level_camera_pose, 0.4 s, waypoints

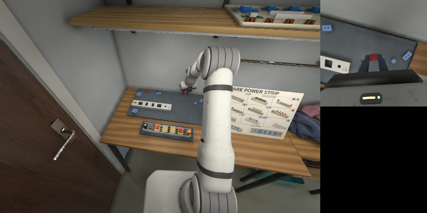R 192 629 707, -4 97 25, 99 0 17, 25. Base. Camera 726, 0 74 67, 100 0 0
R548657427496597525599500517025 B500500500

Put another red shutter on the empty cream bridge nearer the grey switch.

R533657401485597520580500560000
